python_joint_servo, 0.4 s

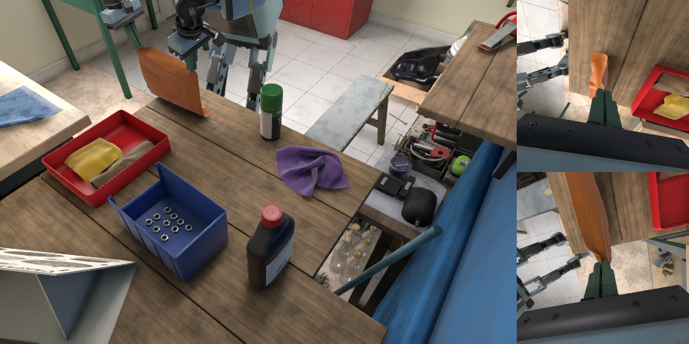R joints 120 31 -80 101 102 -92 -2, 477 -87 210, -6 18 -98, 96 -27 -11, 2. L joints 137 30 -107 84 123 -83 124, 536 136 216, -16 -21 -96, 96 -26 -11, 2. Torso joints 402. Base. Camera 1273 636 750, -61 -25 -75, -37 93 -1
right.servo_j([2.094, 0.546, -1.397, 1.771, 1.776, -1.606, -0.039])
right.gripper.move(0.002)
left.servo_j([2.399, 0.531, -1.874, 1.457, 2.155, -1.441, 2.158])
left.gripper.move(0.002)
torso.move(0.402)
base.move(0.000, 0.000, 0.000)

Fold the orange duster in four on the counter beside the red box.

right.servo_j([2.045, 0.530, -1.426, 1.647, 1.746, -1.584, -0.158])
right.gripper.move(0.000)
left.servo_j([2.314, 0.434, -1.881, 1.268, 2.154, -1.461, 2.070])
left.gripper.move(0.001)
